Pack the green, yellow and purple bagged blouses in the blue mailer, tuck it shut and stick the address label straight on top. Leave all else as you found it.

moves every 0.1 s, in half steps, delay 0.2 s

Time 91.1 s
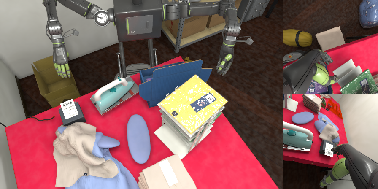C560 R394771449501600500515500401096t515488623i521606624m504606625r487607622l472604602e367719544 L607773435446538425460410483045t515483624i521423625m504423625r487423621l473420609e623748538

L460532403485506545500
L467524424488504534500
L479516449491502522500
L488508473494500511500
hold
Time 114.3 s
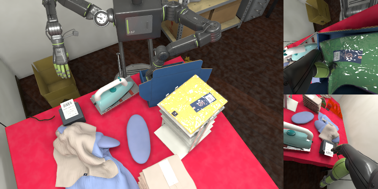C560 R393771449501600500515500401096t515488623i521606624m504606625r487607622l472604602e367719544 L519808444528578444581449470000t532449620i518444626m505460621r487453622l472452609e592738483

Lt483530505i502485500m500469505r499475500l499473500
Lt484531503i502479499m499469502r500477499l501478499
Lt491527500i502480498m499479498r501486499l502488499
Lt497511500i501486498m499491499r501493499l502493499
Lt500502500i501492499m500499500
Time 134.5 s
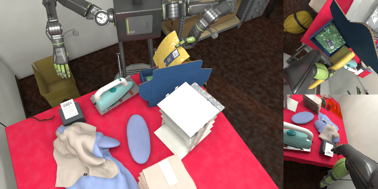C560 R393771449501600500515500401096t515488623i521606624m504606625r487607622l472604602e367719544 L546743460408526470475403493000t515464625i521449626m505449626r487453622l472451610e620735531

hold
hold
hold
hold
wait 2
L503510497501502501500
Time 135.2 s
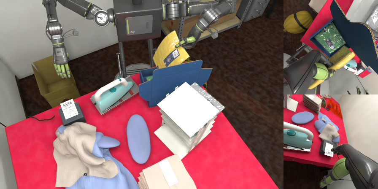C560 R393771449501600500515500401096t515488623i521606624m504606625r487607622l472604602e367719544 L546743460408526470475403493000t515464625i521449626m505449626r487453622l472451610e620735531

L504524493501504501500
L507546485501504501500
L508566479501506501500
L509580478
L509584480500504500500
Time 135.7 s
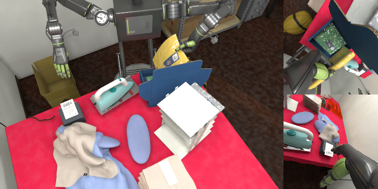C560 R393771449501600500515500401096t515488623i521606624m504606625r487607622l472604602e367719544 L546751458407526473475403493000t515464625i521449626m505449626r487453622l472451610e621737531

L510586485503502494500
L513586490505500487500e500508494
L516582496505500479500e497502489
L518576502506500469500e496494484
L518572502509500461500
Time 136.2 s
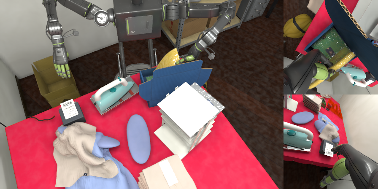C560 R393771449501600500515500401096t515488623i521606624m504606625r487607622l472604602e367719544 L549775453409532476469405491000t514464625i521449626m505449626r487453622l472451610e621742529

L517568503512500455500
L511564503514500451500
L508558503513498449500
L507552502513498452500
L506546500511500459500
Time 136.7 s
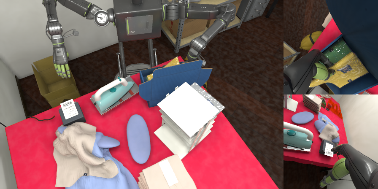C560 R393771449501600500515500401096t515488623i521606624m504606625r487607622l472604602e367719544 L554797454432571482432429481000t514463625i521449626m505449626r487452622l472451610e617737517

L503534500509500469500
L501520501505500479500
L503510503
hold
L501498501500500500500
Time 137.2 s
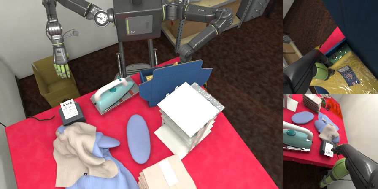C560 R393772449501600500515500401096t515488623i521606624m504606625r487607622l472604602e367719544 L556806455452587488416450477000t514463625i521449626m505449626r487452622l472451610e611734506

L500498500
hold
hold
hold
hold
hold
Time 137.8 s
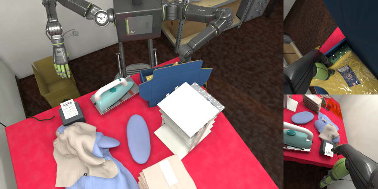C560 R393771449501600500515500401096t515488623i521606624m504606625r487607622l472604602e367719544 L556806455452587488416450477000t514463625i521449626m505449626r487452622l472451610e611734505

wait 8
Lt504473488i499514494m499506496r500498500l499497500
Lt502492496i500498499m499494498r500492500l498487501
Lt501510500i500484500m499481501r500483500l499479501
Lt501517500i499481499m500486499r501483499l501479500
Lt501518500i499483498m500486499r502486499l502488499
Lt500510500i499488498m500494499r501490499l502495498
Lt500503500i499497500m500497500
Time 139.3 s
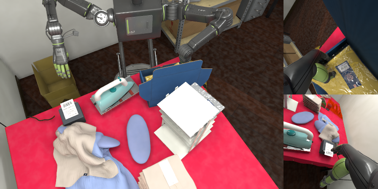C560 R393771449501600500515500401096t515488623i521606624m504606625r487607622l472604602e367719544 L556806455452587487416450477025t515473624i521432626m504433626r487434622l471429610e611734505

Lt500499501i500502501r499498500
Lr499501500l500499500
Lt500499500
L503494500r500501500e500492503
L504488502e500488506
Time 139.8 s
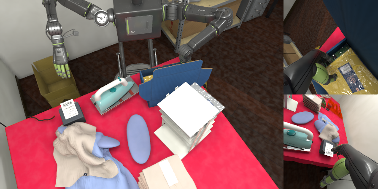C560 R393771449501600500515500401096t515488623i521606624m504606625r487607622l472604602e367719544 L556806455452587487416450477035t515478625i521428626m504429625r487427621l473426609e611734505

L508470503
L515452505
L514430506499500499500
L508414509493502496500
L499408501487502495500
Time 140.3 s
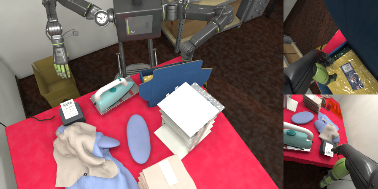C560 R393771449501600500515500401096t515488623i521606624m504606625r487607622l472604602e367719544 L558798455452587487416450477034t515478624i521428626m504429625r487428622l473426609e611732508

L489410488480500497500e491460517
L484424471482498501500e487466504
L481444457484498507500e486478491
L486468456490496510500
L491486462496496510500
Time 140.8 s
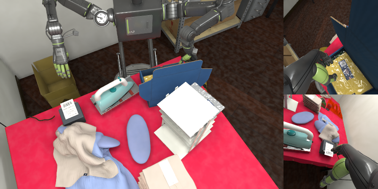C560 R393771449501600500515500401096t515488623i521606624m504606625r487607622l472604602e367719544 L556775452453585475416449484034t515478624i521428626m504429625r487428622l473426609e610723513

L496496476
L500498492500498503500
L500498500
hold
hold
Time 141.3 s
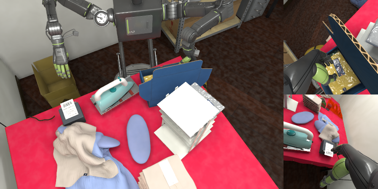C560 R393771449501600500515500401096t515488623i521606624m504606625r487607622l472604602e367719544 L554772445449581472419444484034t515478624i521428626m504429625r487428622l473426609e608722509

hold
hold
L503500503
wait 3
R501496501 L503496500
R501484501e503484500 L503486500e500488500
R500468500e501468499 L500470500e500470500
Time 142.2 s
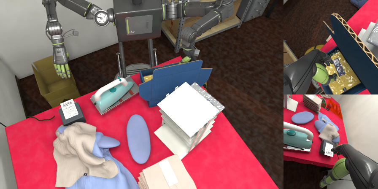C560 R393771449501600500515500401096t515488623i521606624m504606625r487607622l472604602e367719544 L554772445449581472419444484034t515478624i521428626m504429625r487428622l473426609e608722509

R501458499e500458500 L500460500e500458500
R503462500e499462499 L500462500e500462500
R503474500e500472500 L501474501e501474501
hold
hold
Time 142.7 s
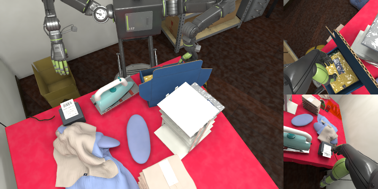C560 R393763449501600500515500401096t515488623i521606624m504606625r487607622l472604602e367711544 L554764445449581471419444484034t515478624i521428626m504429625r487428622l473426609e608715509

hold
hold
hold
B498499501
B488497505
R500498503 B474492510
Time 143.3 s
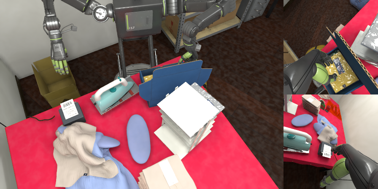C560 R393763449501600500515500401096t515488623i521606624m504606625r487607622l472604602e367710544 L554764445449581472419444484034t515478624i521428626m504429625r487428622l473426609e608713510

L498494510 B460488516
B451485520
B447484521
B449485520
B457487517
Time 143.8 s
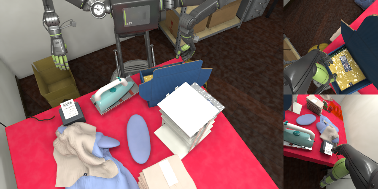C560 R391763459500600500519500402096t515488623i521606624m504606625r487607622l472604602e360710555 L551764463450581469420444480034t515478624i521428626m504429625r487428622l473426609e603713530

B469491513
B485495507
hold
hold
hold
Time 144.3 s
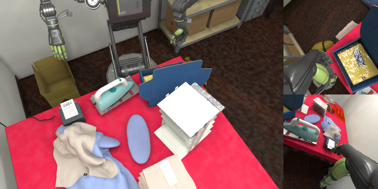C560 R386763474501600500525500403096t515488623i521606624m504606625r487607622l472604602e351710565 L546763486453581466421444476034t515478624i521428626m504429625r487428622l473426609e594713555

hold
hold
hold
hold
hold
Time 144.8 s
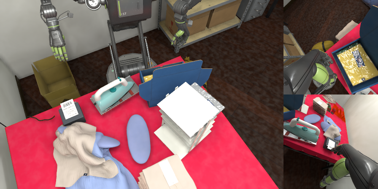C560 R387763472501600500525500403096t515488623i521606624m504606625r487607622l472604602e351710565 L547764484452581467421444476034t515478624i521428626m504429625r487428622l473426609e594713554

Rt500501500i500499500m500499500r500499500l500499500
Rt500512501i500488501m500488500r500488500l500491505 L501506502501496507500
Rt500511501i500487501l500492504 L499512506502492519500
Rt500514501i500487501m500488500r500489500 L497522510503488533500
Rt500513500i500488500m500488500r500488500l501490504 L497528512502482544500
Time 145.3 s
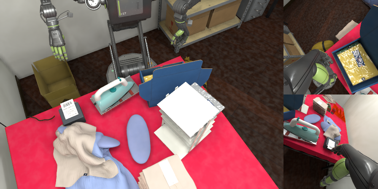C560 R387763472501600500525500403089t515495624i521598625m504600625r488600622l472600605e351710565 L546764485450580466424441474034t515478624i521428626m504429625r487428622l473426609e596715556

Rt500513500i500489500m500488500r500488500l500487502 L495530514502476554500
Rt500512500i500490500m500488500r500488500l500487501 L493526511501472557500
Rt500511500i500489500m500488500r500488500l500490500 L495518506500468558500
Rt500510500i500490500m500488500r500489500l500492499 L497508502500466558500
Rt500503500i500494500m500495500r500495500l500496500 L502498496500464558500
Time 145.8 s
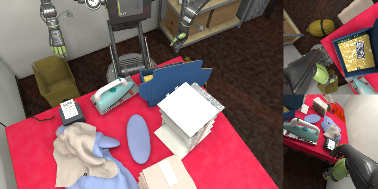C560 R387763472501600500525500403052t515514624i521580626m504581625r488582622l473580609e351710565 L544771487428552454464415461034t515478624i521428626m504429625r487428622l473426609e604730567

Rt500502500i500497500m500496500r500496500l500497500 L507490492499462557500
Ri500498500m500499500 L515484486499460554500
Rt501508498i500494499m500497499 L518478481498460552500
Rt500503499i500498499 L526472475496458551500
Rt500501500i500501500m500499500 L534470471498456550500
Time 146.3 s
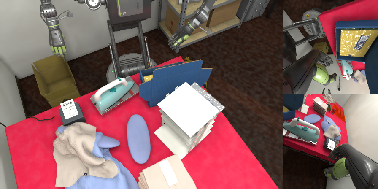C560 R387763472501600500525500403037t515520625i521572626m504572625r488572622l473574609e351710565 L546768484431515430521411460034t515478624i521428626m504429625r487428622l473426609e606739579

Rm500501501 L542466470498454550500
L549464465498454550500
L555462463500454548500
L561462458500452548500
L565464457500452546500
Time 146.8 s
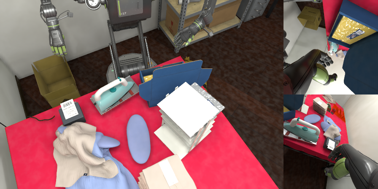C560 R387763473501600500525500403033t515522624i521571625m504571626r488572622l473574609e351710565 L557759475465488407572433482034t515478624i521428626m504429625r487428622l473426609e606744588

L568464454501452547500
L569464452502454549500
L569468449504454548500
L569474449507454548500
L565476447508454549500
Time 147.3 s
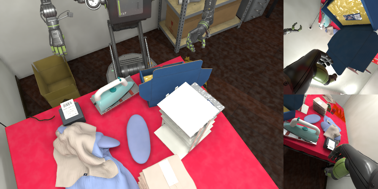C560 R387763473501600500525500403034t515522624i521571625m504571626r488572622l473574609e351710565 L577749463516484403594472520034t515478624i521428626m504429625r487428622l473426609e606745588

L558480445508454549500e501500446
L551482442511456550500e497498437
L541490443514460550500e492488428
L533488441514460550500
L523492444516462551500
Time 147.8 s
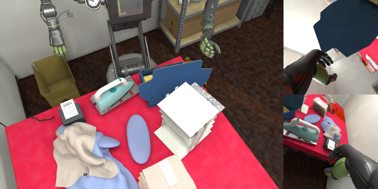C560 R387763472500600500525500403034t515522624i521571625m504571626r488572622l473574609e351710565 L596745450557509418581511558034t515478624i521428626m504429625r487428622l473426609e606744575

L511494446519462551500
L501494449520464552500
L492496453522466551500
L483498462525466552500
L477500470526468553500
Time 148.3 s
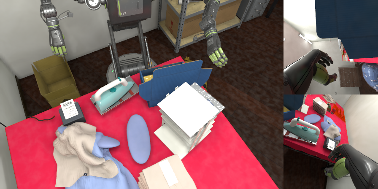C560 R387763472500600500525500403034t515522624i521571625m504571626r488572622l473574609e351710565 L602746436567552447544530585034t515478624i521428626m504429625r487428622l473426609e601737554

L472498476526468553500
L471496485526468553500
L469496493526470550500
L471496502525472549500
L482496503516482531500
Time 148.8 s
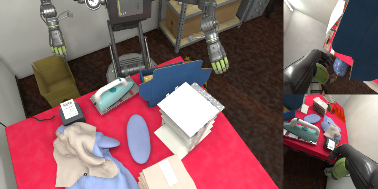C560 R387763472500600500525500403034t515522624i521571625m504571626r488572622l473574609e351710565 L594748429537592485498517599034t515478624i521428626m504429625r487428622l473426609e585728530

L495496504
hold
hold
hold
hold
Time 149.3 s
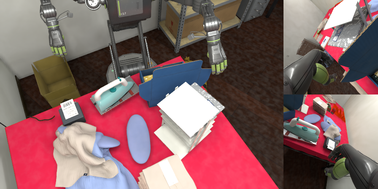C560 R387763472501600500525500403034t515522624i521571625m504571626r488572622l473574609e351710565 L589748430520598498486505599034t515478624i521428626m504429625r487428622l473426609e580726526

R500496503
R501496504 L501496504
L501496504
hold
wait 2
L492496506508490519500
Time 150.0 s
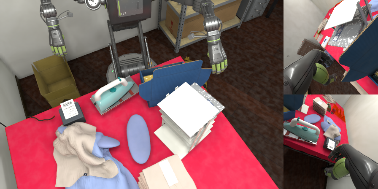C560 R387763472501600500525500403034t515522624i521571625m504571626r488572622l473574609e351710565 L590748430521598497486506599034t515478624i521428626m504429625r487428622l473426609e580726526

L486496511516480533500
L486494511515482532500
L490496510510488523500
L496496508
L499498506501498502500
